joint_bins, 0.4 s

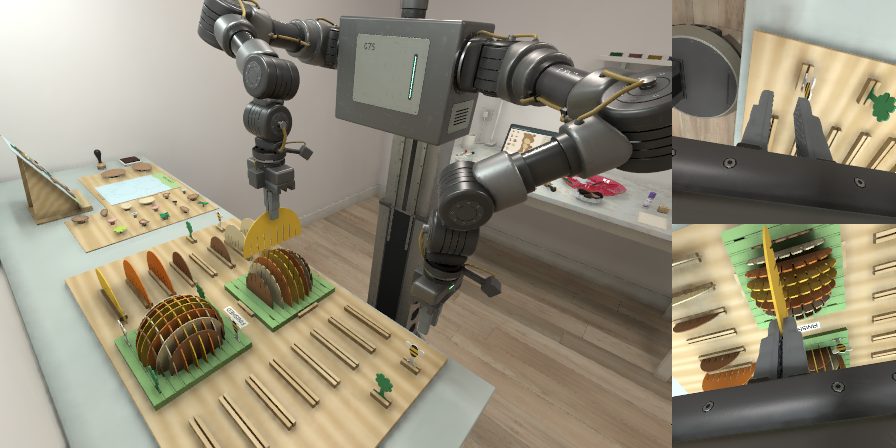R joints 100 -1 -113 91 -66 10 4, 498 -12 234, 0 0 -100, 4 100 0, 1. L joints 90 52 -124 112 -58 -13 57, 419 370 118, 0 0 -100, 100 0 0, 22. Torso joints 913. Base. Camera 913 555 613, -65 -58 -50, -69 72 5

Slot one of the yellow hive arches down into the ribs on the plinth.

125 125 127 126 129 126 126 0 128 129 128 128 128 128 128 50 128 128 128 128
